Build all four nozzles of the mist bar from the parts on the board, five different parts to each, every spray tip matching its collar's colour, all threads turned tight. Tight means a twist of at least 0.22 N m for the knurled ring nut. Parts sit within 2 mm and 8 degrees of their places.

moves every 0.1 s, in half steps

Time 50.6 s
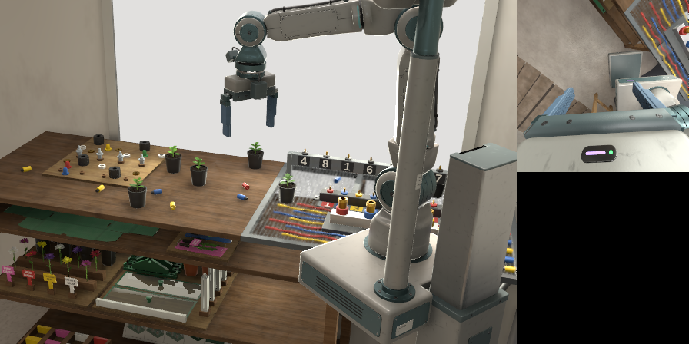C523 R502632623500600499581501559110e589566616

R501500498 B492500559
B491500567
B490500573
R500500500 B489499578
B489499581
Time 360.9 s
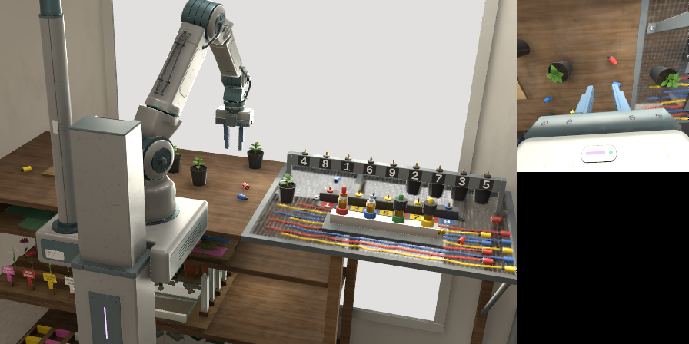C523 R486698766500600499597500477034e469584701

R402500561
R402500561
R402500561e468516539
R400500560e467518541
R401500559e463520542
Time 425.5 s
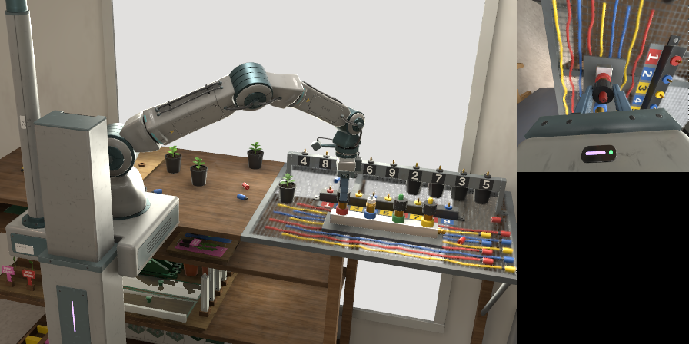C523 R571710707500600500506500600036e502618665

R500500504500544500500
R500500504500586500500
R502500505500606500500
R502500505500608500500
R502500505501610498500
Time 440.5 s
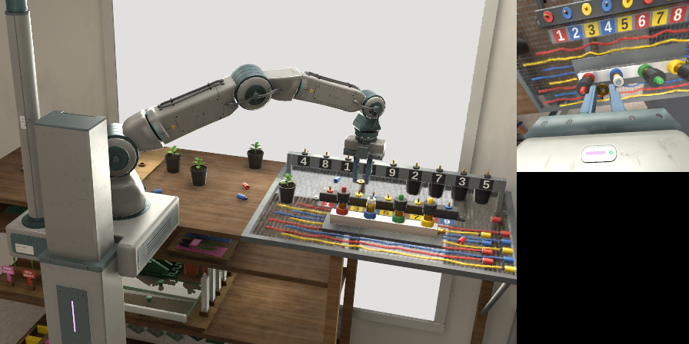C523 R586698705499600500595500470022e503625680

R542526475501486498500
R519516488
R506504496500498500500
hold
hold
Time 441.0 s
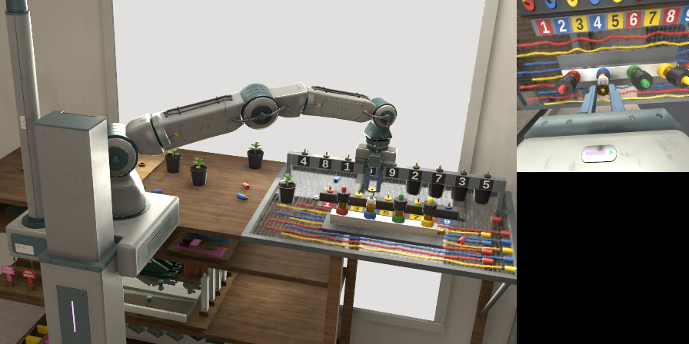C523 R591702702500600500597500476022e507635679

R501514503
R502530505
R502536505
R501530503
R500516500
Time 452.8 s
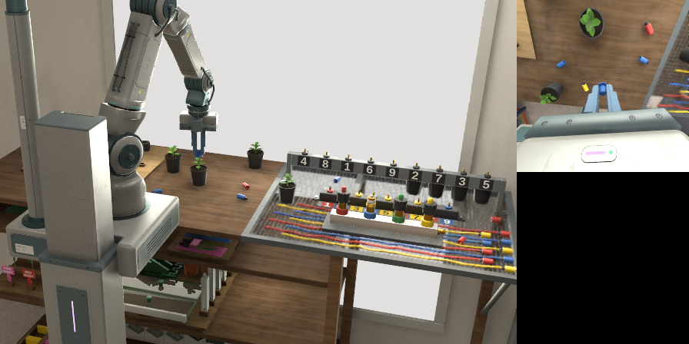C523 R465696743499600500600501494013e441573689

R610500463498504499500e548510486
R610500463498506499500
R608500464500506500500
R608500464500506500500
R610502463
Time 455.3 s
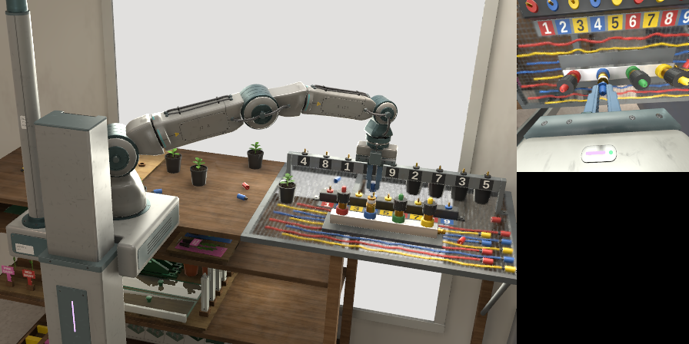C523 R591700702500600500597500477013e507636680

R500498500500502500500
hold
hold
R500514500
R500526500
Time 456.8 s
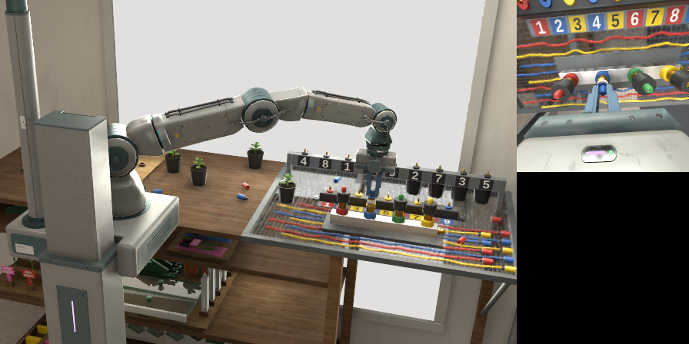C523 R592706702500600500597500476013e507638681

hold
R500500500500500500514
hold
hold
hold
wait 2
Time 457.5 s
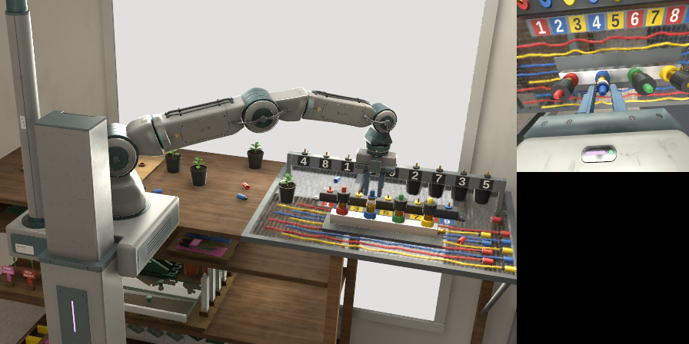C523 R592706702500600500597500476027e507638681

R500480500
R496460505
R475444521500496500500
R448444540500494500500
R425460557500492500500
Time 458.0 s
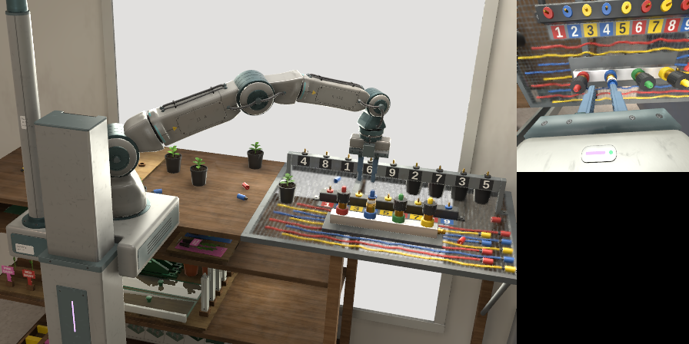C523 R587696706500600500598500478027e503627682

R411484565500492500500
R408498568500492500500
R405500569500492500520
R405500569500492500500
R407502570499492502500
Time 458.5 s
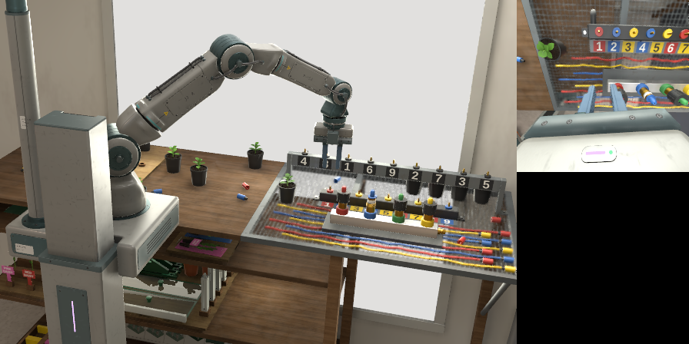C523 R560694725501600500599499486027e489605688

R407502570499492502500
R407502570500492500500
R407502570502490501500
R407502570502490501500
R407502570499490502500
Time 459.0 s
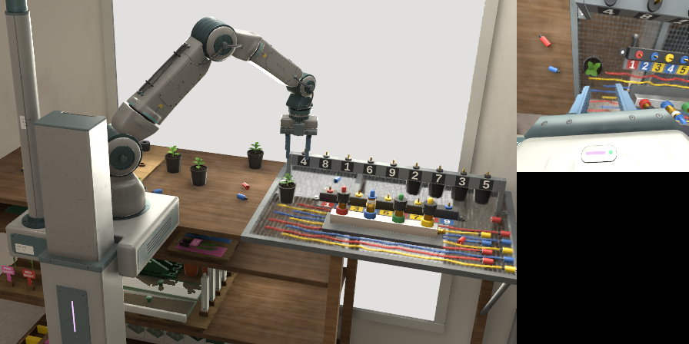C523 R536695743500600500600500494047e477595695

R407500570499490502500
R407502570500490500500
R410502568500490500500
R407502570500490500500
R407502570500490500500
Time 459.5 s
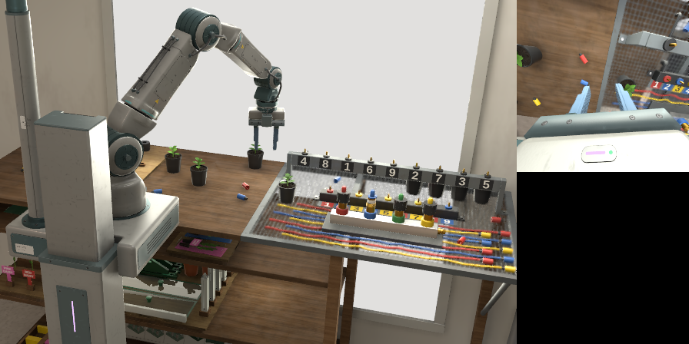C523 R512696762500600500600500503047e467591703

R407502570500490500500
R407502570500490500500
R407502570502490501500
R407502570502488501500
R407502570499488502500
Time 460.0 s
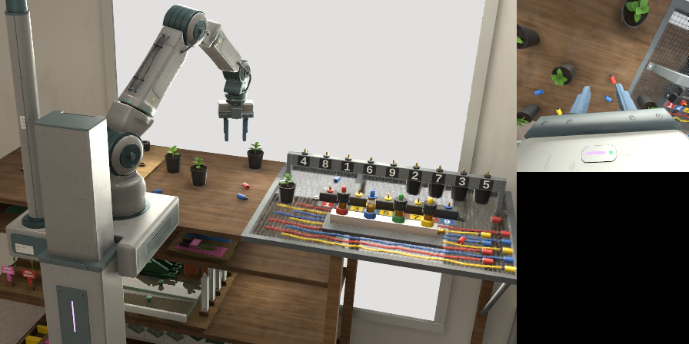C523 R487696780500600500599500513047e457591712

R409502570500490500500
R407502570500490500500e473514537
R407502570500490500500
R408502568500490500500
R407502570500490500500
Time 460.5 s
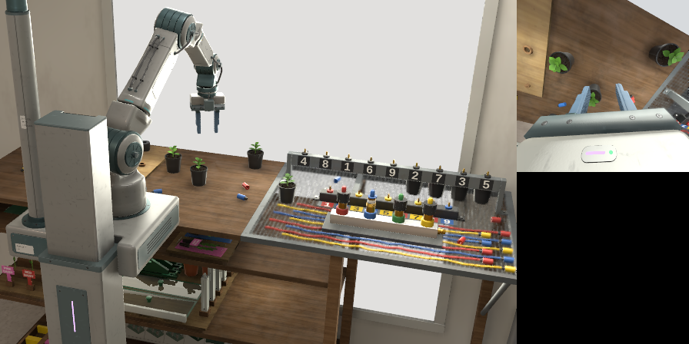C523 R463697798500600499598500522047e449595722

R407502570502490501500
R407502570502490501500
R409504570500490500500
R408504568500490500500
R408504568500492500500
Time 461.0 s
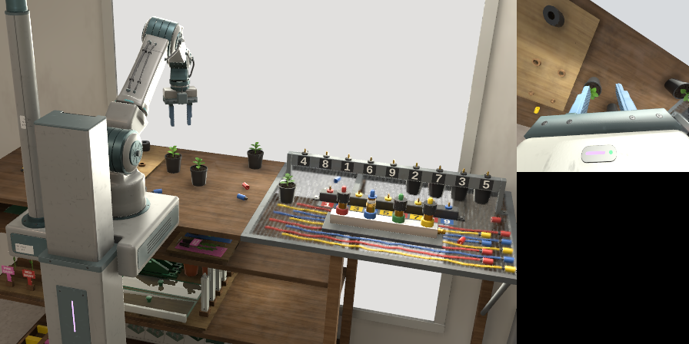C523 R438697816500600499595500531047e438604734

R408502568502492501500
R407508570502490501500
R409516570500490500500
R412530567500492500500
R417546561500492500500
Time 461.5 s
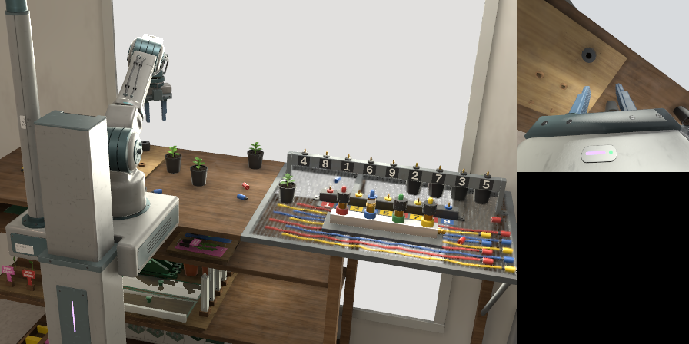C523 R414702833500600499592501538047e424622748

R432566549502492501500
R449580538502494501500
R472574524503494499500
R488558510
R497528503502496501500
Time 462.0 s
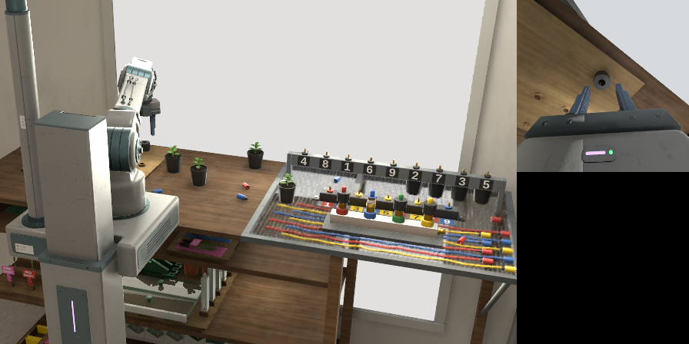C523 R405718840500600500590500543047e415644755

R500510500
R500500500500500500500
hold
hold
R499512502
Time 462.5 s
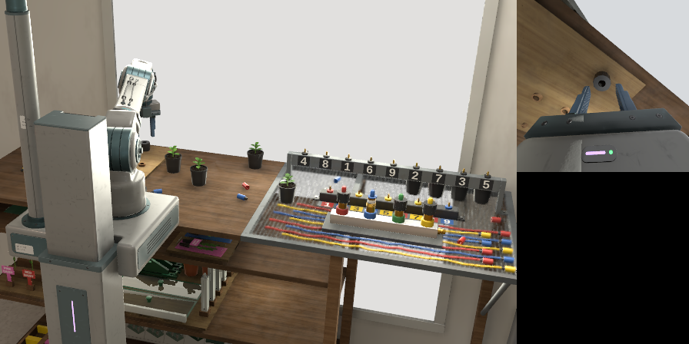C523 R405719840500600500590500543047e415645755

R497524501
R496536500
R497538501
R500534500
R500524500
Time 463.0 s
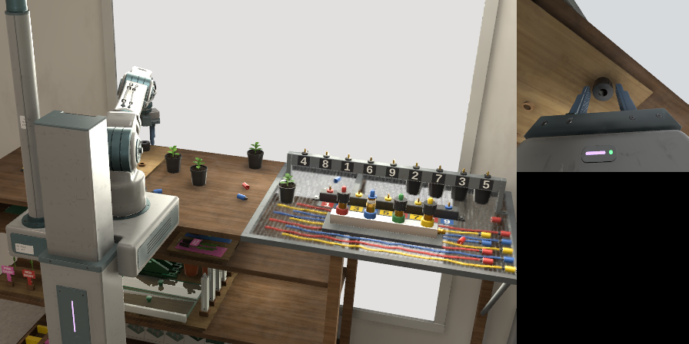C523 R404728841500600500590500543047e414651756

R500512500
hold
hold
hold
R500498500500500500478
hold
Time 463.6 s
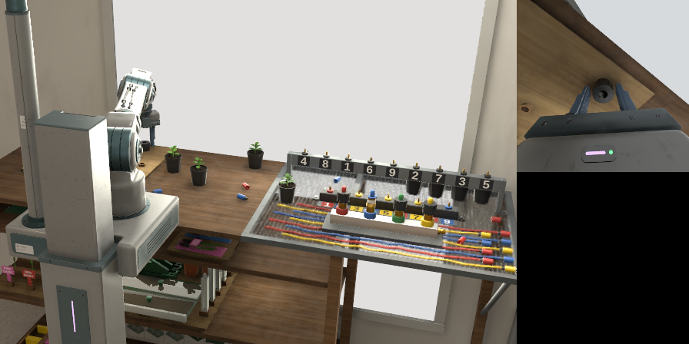C523 R404729841500600500590500543045e414652756

hold
hold
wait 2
R501486498
R500468500
R502440501
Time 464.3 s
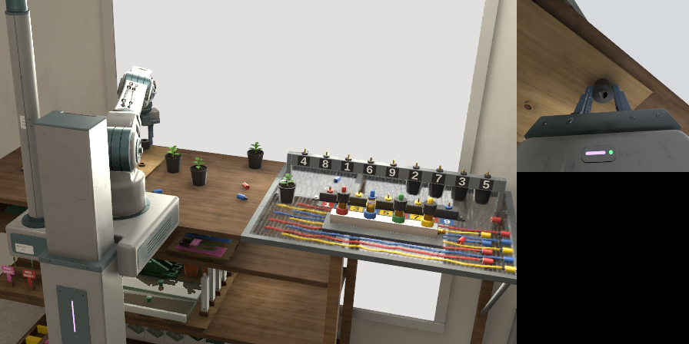C523 R404727841500600500590500543036e414650756

R503418499500498500500
R511400493500494500500
R523396483499492502500
R544406468499492502500
R565424452500492500500
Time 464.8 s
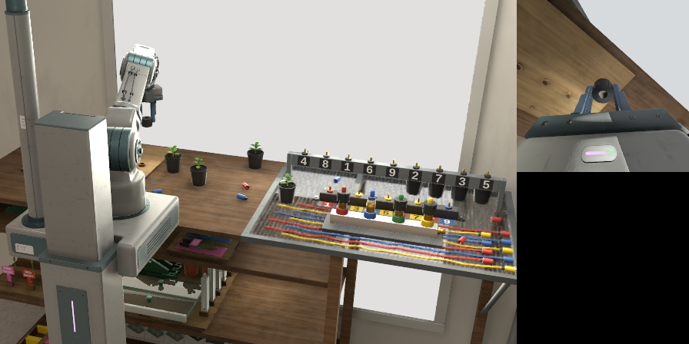C523 R409703838499600500588501548036e419630751

R580448441500490500500
R587468435498490499500
R589486433498490499500e566430450
R590494432500490500500e563440451
R591498430499488502500
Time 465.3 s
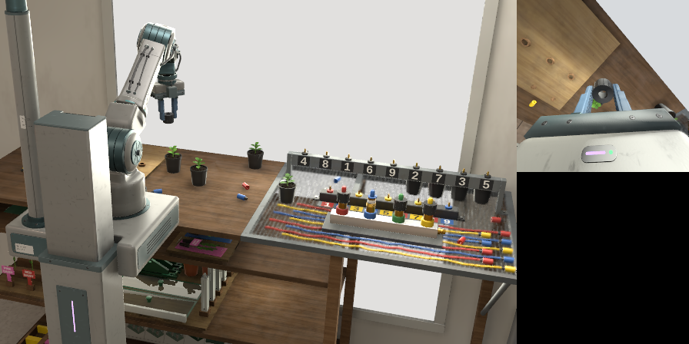C523 R431695821500600500583500555036e435608738

R591498430499488502500
R592500432498490499500
R592500432498490499500
R590500432500488500500
R590498432500488500500
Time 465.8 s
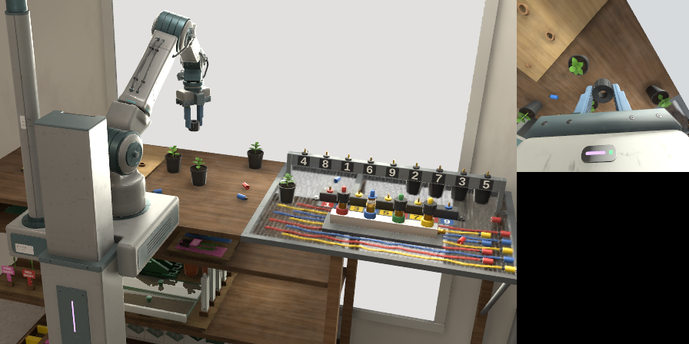C523 R455695803500600500577500564036e448597725

R590498432500488500500
R592500432498488499500
R593500430498488499500
R593498430500488500500
R590498432500488500500
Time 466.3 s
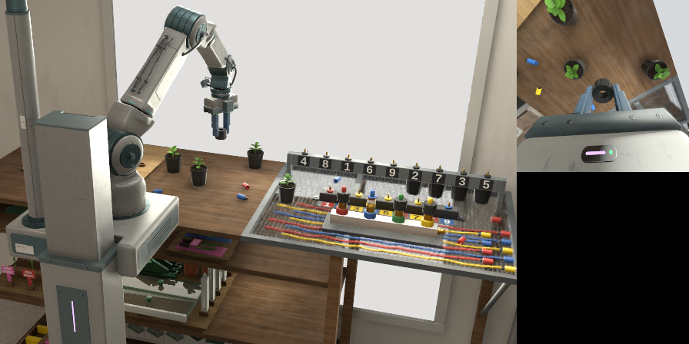C523 R477695787500600500570500571036e458592713

R590500432499488502500
R590500432500488500500
R593500430500488500500
R590498432498488499500
R592500432498488499500
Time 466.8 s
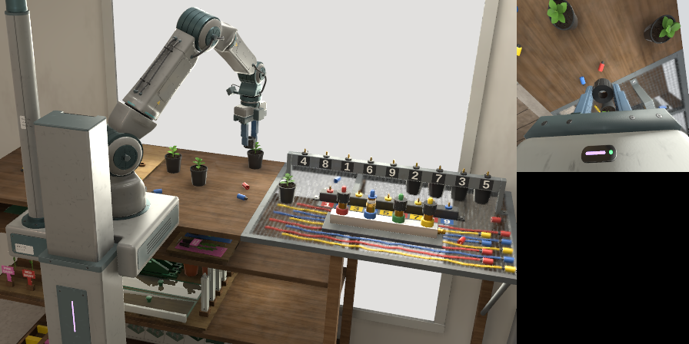C523 R501695769500600500562500578036e468591701

R592500432500488500500
R591500430500488500500
R591500430500488500500
R590500432500488500500
R590500432500490500500
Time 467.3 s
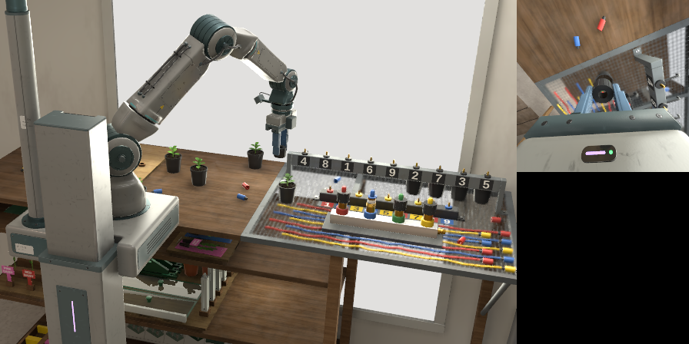C523 R528695749500600500552501586036e478594691

R590500432500490500500
R592500432500488500500
R590500432500488500500
R591500430499490497500
R591500430499490497500
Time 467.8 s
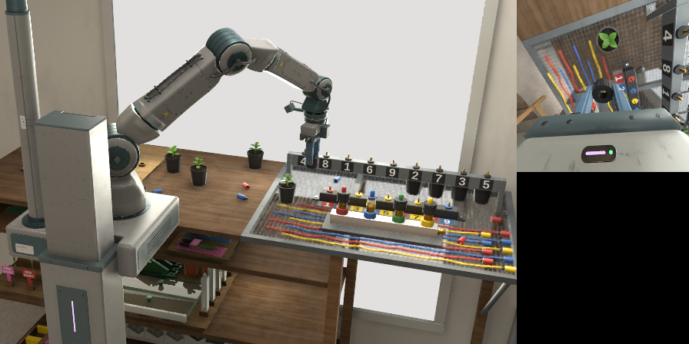C523 R552695731500600500543500590036e488601682

R590500432500490500500
R592502432500490500500
R592502432500490500500
R590500432500490500500
R590500432500492500500
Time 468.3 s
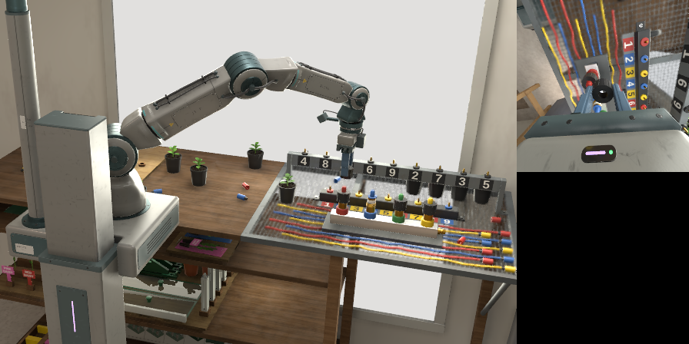C523 R576695713499600500534500594036e500616676

R586502436498492499500
R569506449499492497500
R545506466501494498500
R522502483
R508502495500498500500
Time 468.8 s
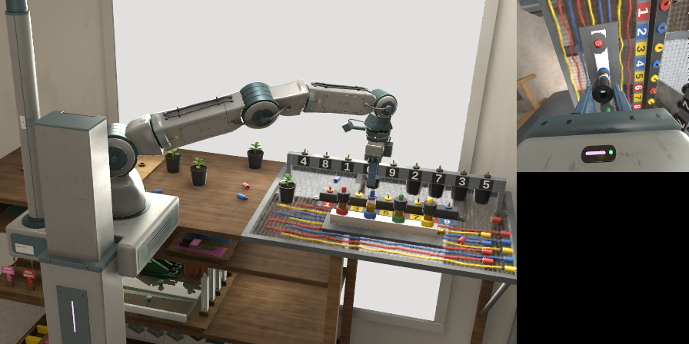C523 R591696702500600500529500596036e507634676

R502500501
hold
hold
hold
R499514502
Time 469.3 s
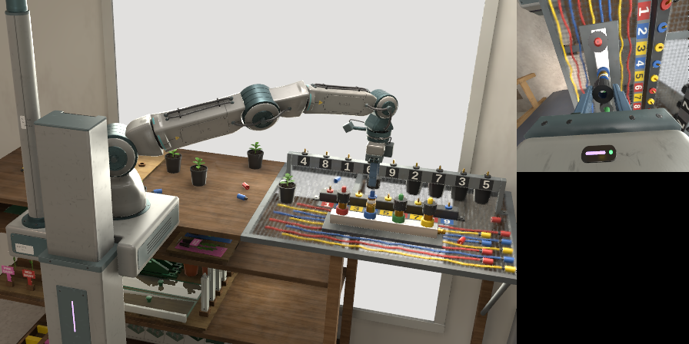C523 R591696702500600500528500596036e507635676

R499530502
R499540502
R499540502
R500536500
R500530500
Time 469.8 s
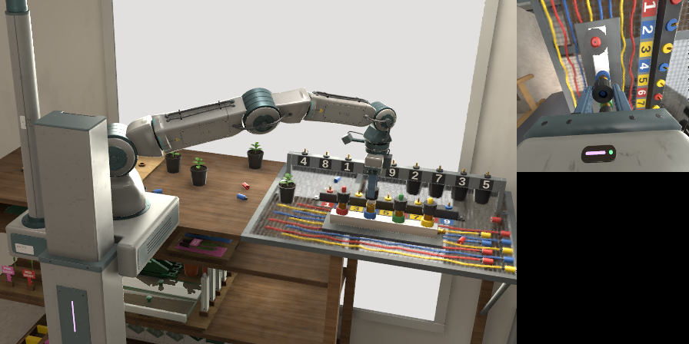C523 R591706702500600500528500596036e508637676

R500526500
R498524499
R498514499
hold
hold
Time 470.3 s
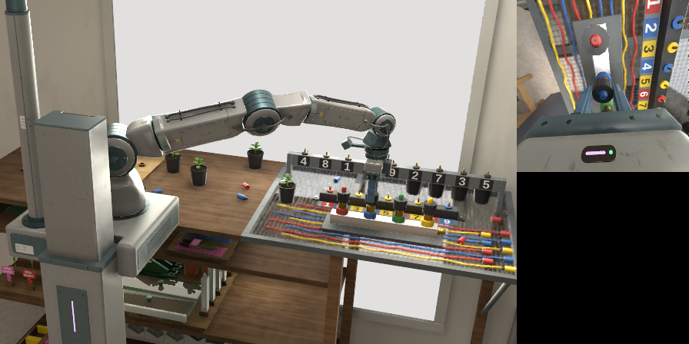C523 R591709702500600500528500596036e508638675

R499508504500544500500
R499506504498586499500
R500506504498608499500
R500506504498610499500
R502504505498610499500
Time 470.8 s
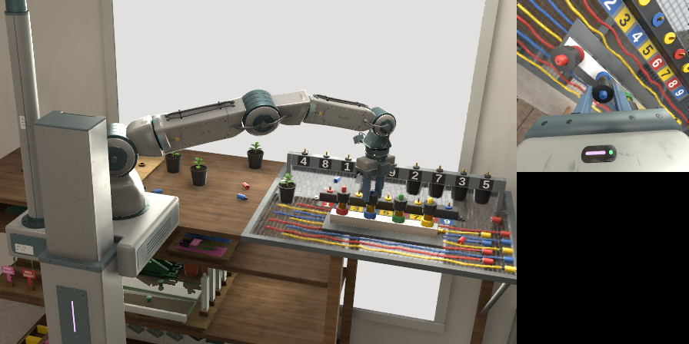C523 R591709702500600500588500548036e508639678

R503504503499610497500
R503504503499610497500
R505504504499610497500
R505502504499610497500
R506502502500610496500
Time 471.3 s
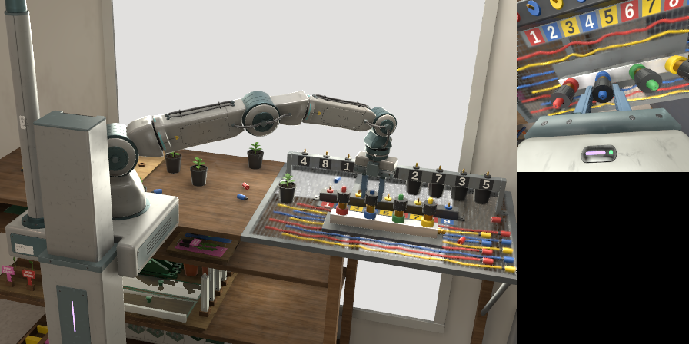C523 R592709702499600500589501454036e508640680

R506502502500610496500
R506500502500610496500
R506500500497610497500
R506500500497610497500
R504500500497610497500e499496502
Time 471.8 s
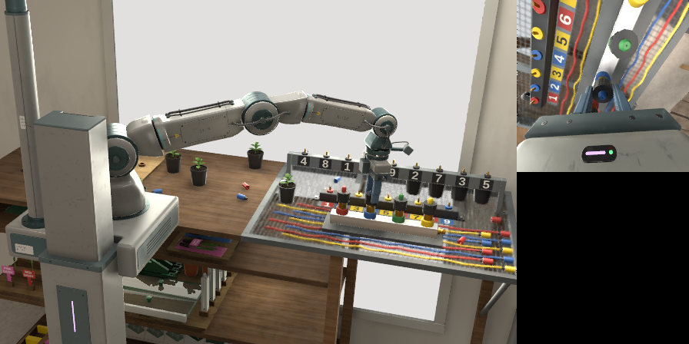C523 R592709702498600501511501401036e508641682

R505500498495610496500
R505500498495610496500
R503500497495610496500
R503500497496610499500
R501500498496610499500
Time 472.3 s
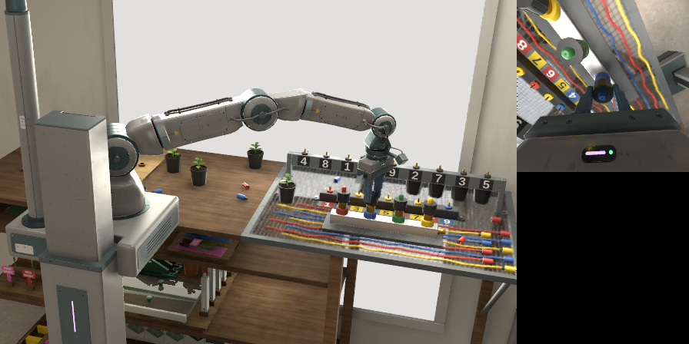C523 R592709702500600501423500436036e507639683

R501500498496610499500
R499500497498610499500
R499500497498610499500
R498500499498604499500
R499500497498566499500
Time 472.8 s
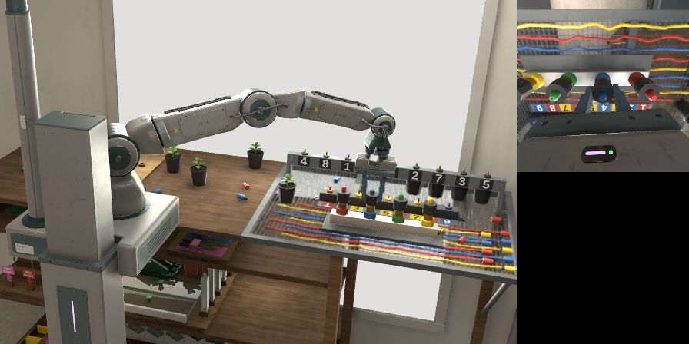C523 R592709702500600500403500524036e506638685

R499500497498526499500
hold
hold
R499500497498500499510
R499500497498500499509
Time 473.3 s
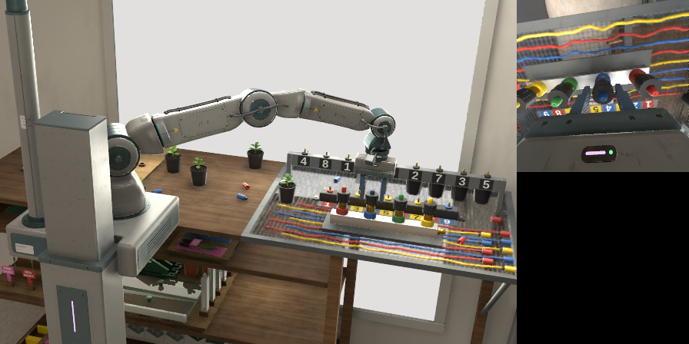C523 R591709701500600500404500529046e506638686

R500498500498492499500
R502498501500456500500
R504500501501416503500
R504500500501396503500
R502502501499392502500
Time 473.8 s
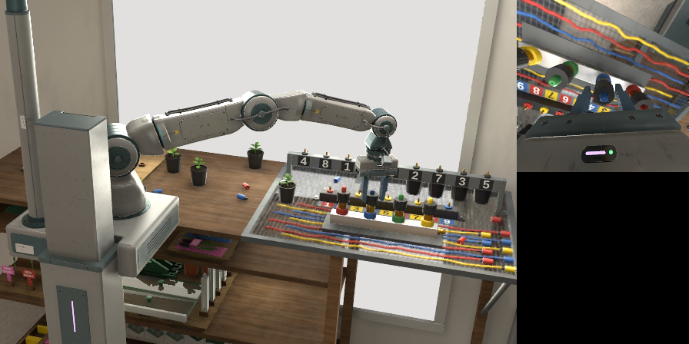C523 R592709701499600500405499470045e507640684

R501500503500390500500
R501498503502390501500
R502498501501392503500
R502500501499392502500
R499502504499392502500
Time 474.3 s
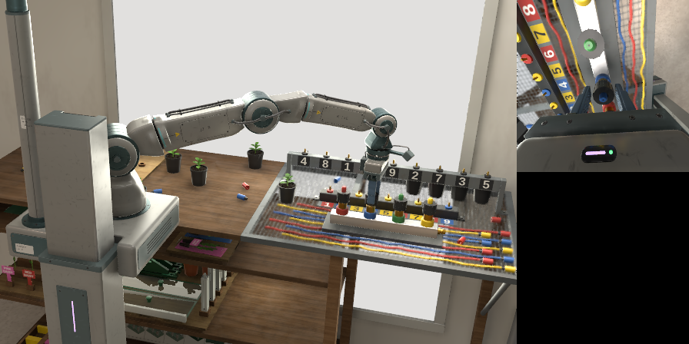C523 R593709702500600499472499404045e507640683

R499500504501392503500
R499498502501392503500
R500500500501392503500
R499500502500392500500
R497500501500392500500
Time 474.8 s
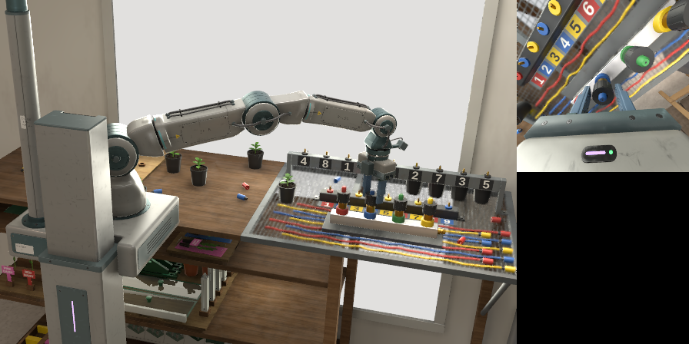C523 R592709702500600500556500417045e508640681

R497498503501390503500
R497500501501390503500
R499502502499392502500
R498498499500392500500
R496500500501392503500
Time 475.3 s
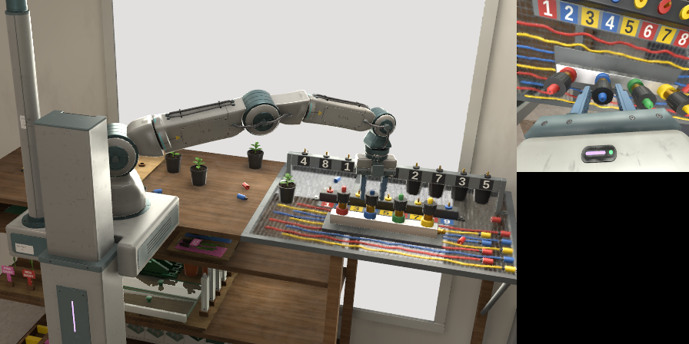C523 R592709703500600499600500501045e508639679

R498498499501392503500
R498502499500392500500
R498500499500392500500
R499498497501392503500
R499500497501398503500e504506484
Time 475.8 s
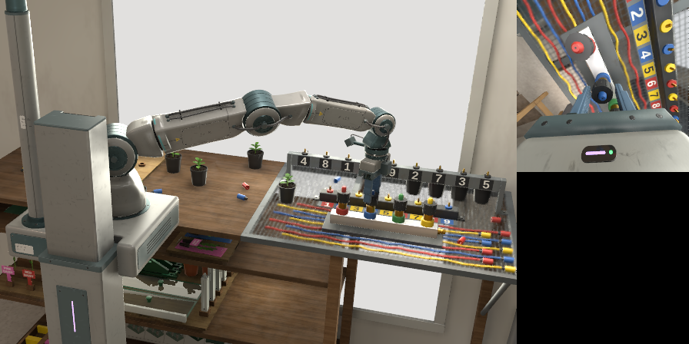C523 R591709702499600500547501588045e508639677

R501502498500434500500
R498498499
R499498502500496500500
hold
hold
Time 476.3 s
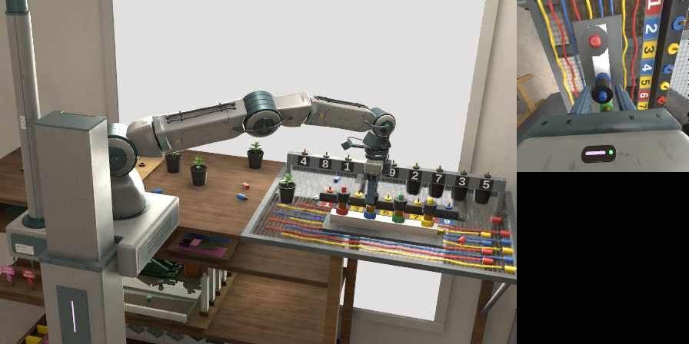C523 R591709702500600499528501596045e509639676

R500500500500500500481
hold
hold
hold
hold
hold
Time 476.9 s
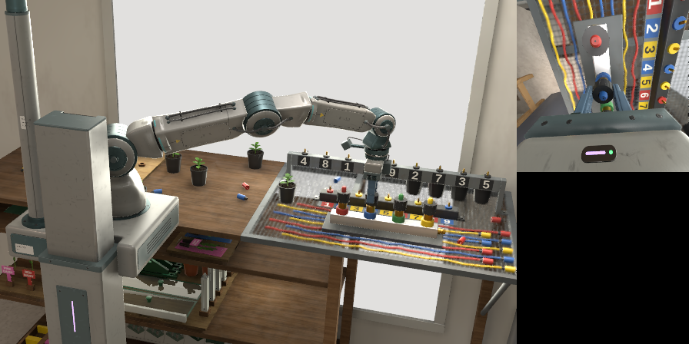C523 R591709702500600499528501596036e509639676

R501500503501544498500
R500500504501588498500
R500500504501608498500
R502500505499608497500
R502500505499610497500
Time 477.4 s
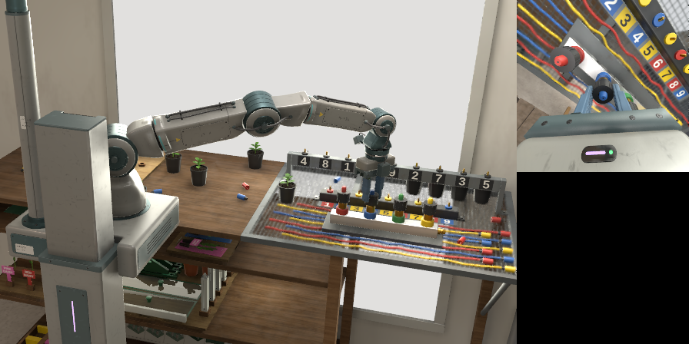C523 R591709702499600499588501548036e508640677

R503500503499610497500
R503500503499608497500
R503500503500608496500
R505500504500610496500
R506500502497610497500
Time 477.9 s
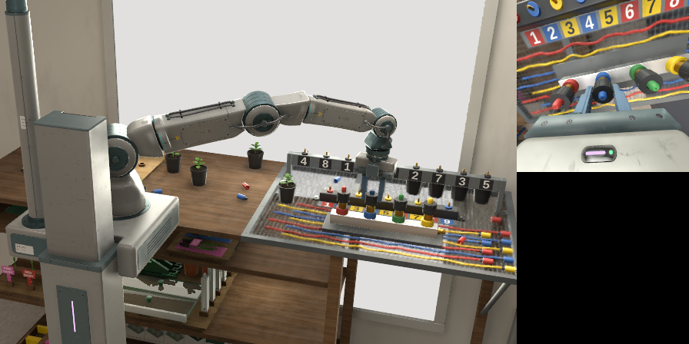C523 R592709702499600500588501453036e508640680

R506500502497608497500
R506500502498608495500
R506500502498610495500
R504500500498610495500
R504500500497610497500
